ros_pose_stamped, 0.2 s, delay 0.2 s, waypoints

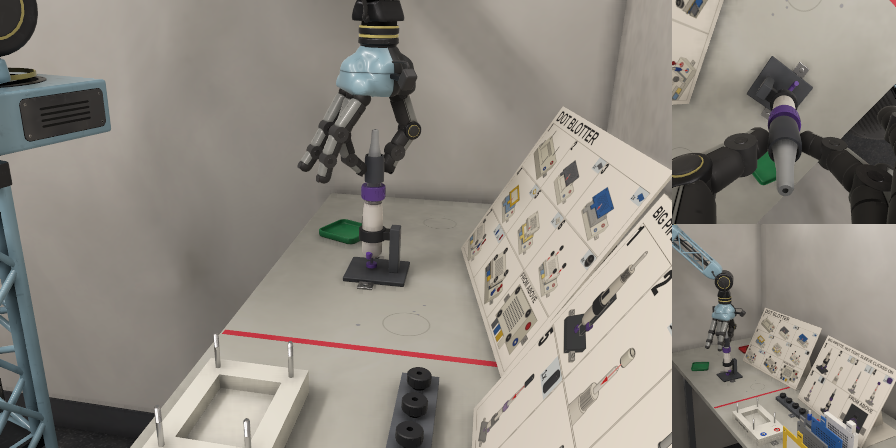R 366 -479 1012, 0 1 -100, -76 65 1, 23, tips 0 -24 175, 30 95 176, 0 23 177, -30 103 173. Base. Camera -500 -879 1250, 83 45 -34, 48 -88 0
pose: {position: {x: 0.3663, y: -0.4785, z: 1.0121}, orientation: {x: -0.419, y: 0.908, z: 0.006, w: 0.002}}
gripper: {position: 0.0233}
thumb: {thumb_x: 0.0000, thumb_y: -0.0241, thumb_z: 0.1750}
index: {index_x: 0.0303, index_y: 0.0950, index_z: 0.1760}
middle: {middle_x: 0.0000, middle_y: 0.0225, middle_z: 0.1774}
ring: {ring_x: -0.0303, ring_y: 0.1034, ring_z: 0.1731}
base: {forward: 0.0000, left: 0.0000, turn_left: 0.000}

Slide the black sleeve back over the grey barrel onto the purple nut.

pose: {position: {x: 0.3664, y: -0.4787, z: 1.0029}, orientation: {x: -0.419, y: 0.908, z: 0.004, w: 0.005}}
gripper: {position: 0.0087}
thumb: {thumb_x: 0.0000, thumb_y: 0.0023, thumb_z: 0.1633}
index: {index_x: 0.0303, index_y: 0.0953, index_z: 0.1760}
middle: {middle_x: 0.0000, middle_y: -0.0180, middle_z: 0.1565}
ring: {ring_x: -0.0303, ring_y: 0.1083, ring_z: 0.1698}
base: {forward: -0.0001, left: 0.0000, turn_left: -0.001}
